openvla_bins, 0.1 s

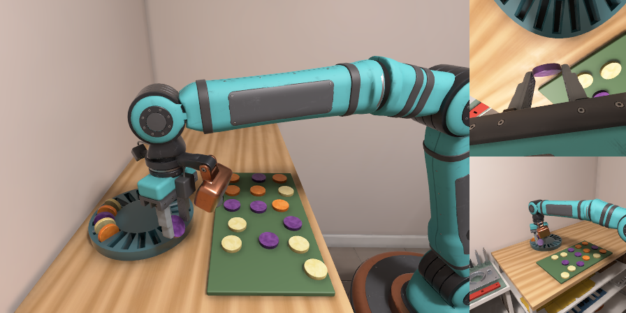R -115 131 523, 3 90 44, 43 -41 81, 43. Base. Camera 455, 1 -89 -45

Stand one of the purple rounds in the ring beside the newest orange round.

115 126 130 135 120 138 91 128 128 128
